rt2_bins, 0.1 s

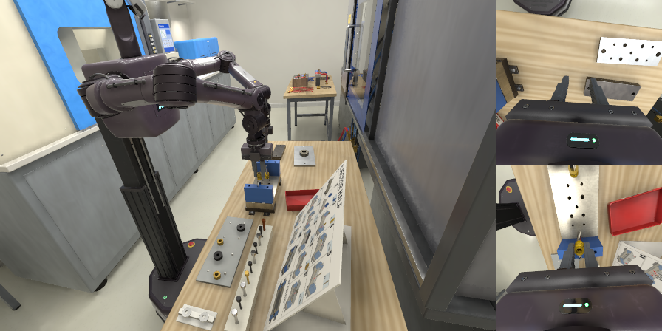R 497 -73 153, 0 0 -100, 100 -6 0, 17. L 470 303 89, 0 0 -100, 6 100 0, 40. Base. Camera 644 -829 624, -21 85 -49, 98 18 -10

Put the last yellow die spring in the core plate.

0 128 128 124 128 128 128 255 128 128 128 128 128 128 163 128 128 128
